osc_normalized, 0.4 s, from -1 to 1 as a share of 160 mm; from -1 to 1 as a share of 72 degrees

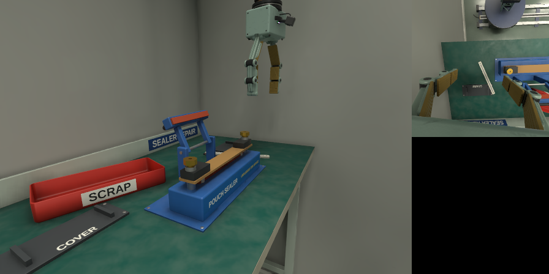R 638 -323 234, 0 0 -100, 17 98 0, 139. Camera 404 424 257, 52 -82 -23, -85 -53 -3

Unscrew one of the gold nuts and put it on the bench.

[0.025, 0.259, -0.096, -0.003, 0.001, -0.450, 0.20]
